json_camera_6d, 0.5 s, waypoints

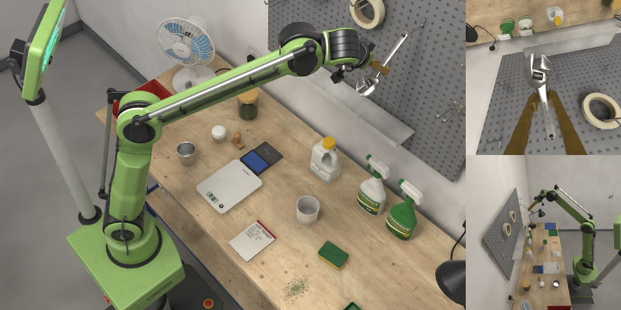R 402 -242 1470, 56 4 83, -67 -57 48, 21. Camera 1760, -5 -61 -79
{"arm": {"position": [0.402, -0.242, 1.470], "rotation": [-0.492, 0.820, 0.294, -0.665, -0.572, 0.480], "gripper": 0.021}}

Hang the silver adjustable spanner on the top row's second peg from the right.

{"arm": {"position": [0.444, -0.245, 1.522], "rotation": [-0.125, 0.729, 0.673, -0.662, -0.567, 0.491], "gripper": 0.000}}
